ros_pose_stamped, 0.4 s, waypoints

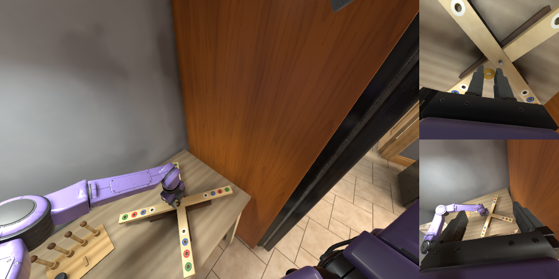R 344 -276 1607, 67 42 -61, 43 -89 -15, 94. L 486 20 924, -1 0 -100, 63 -78 -1, 24. Base. Camera 132 -27 1564, 74 -24 -63, -31 -95 0
right_pose: {position: {x: 0.3439, y: -0.2755, z: 1.6072}, orientation: {x: -0.883, y: -0.166, z: -0.407, w: 0.163}}
right_gripper: {position: 0.0940}
left_pose: {position: {x: 0.4857, y: 0.0204, z: 0.9239}, orientation: {x: -0.943, y: -0.333, z: 0.004, w: 0.003}}
left_gripper: {position: 0.0244}
base: {forward: 0.0000, left: 0.0000, turn_left: 0.000}

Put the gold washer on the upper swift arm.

right_pose: {position: {x: 0.3437, y: -0.2750, z: 1.6073}, orientation: {x: -0.883, y: -0.166, z: -0.408, w: 0.163}}
left_pose: {position: {x: 0.4929, y: -0.0072, z: 0.9227}, orientation: {x: -0.945, y: -0.327, z: 0.003, w: -0.003}}
left_gripper: {position: 0.0000}
